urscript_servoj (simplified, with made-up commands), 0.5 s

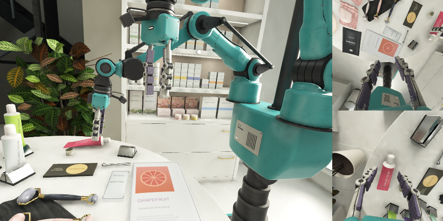R joints -12 64 125 -2 83 13, 736 -30 55, 13 0 -99, 0 100 0, 62. L joints 3 19 118 0 90 -149, 538 208 269, 0 0 -100, 56 -83 0, 46. Torso joints 247. Camera 586 635 320, -17 -96 -24, -99 16 7
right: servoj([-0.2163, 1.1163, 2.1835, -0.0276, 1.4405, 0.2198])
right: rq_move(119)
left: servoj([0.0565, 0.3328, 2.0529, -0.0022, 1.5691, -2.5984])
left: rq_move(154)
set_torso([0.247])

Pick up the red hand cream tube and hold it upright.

right: servoj([-0.2148, 1.1771, 2.2143, -0.0277, 1.4400, 0.2184])
right: rq_move(128)
